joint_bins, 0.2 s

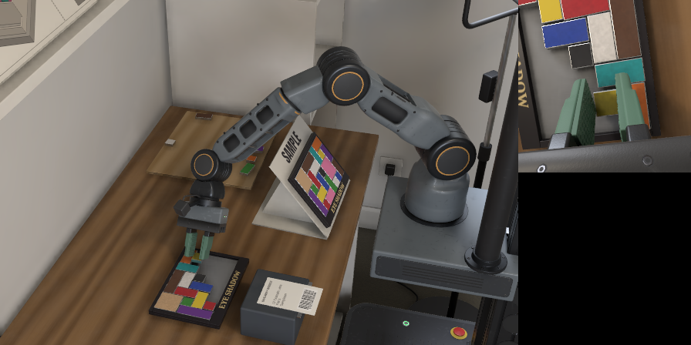R joints -23 45 87 51 44 78, 544 312 44, 2 59 -81, 100 -3 0, 22. Torso joints 415. Base. Camera 110 1479 1111, 20 -80 -57, -97 -25 1

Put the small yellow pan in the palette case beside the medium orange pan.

127 129 127 126 127 129 1 128 128 128 128
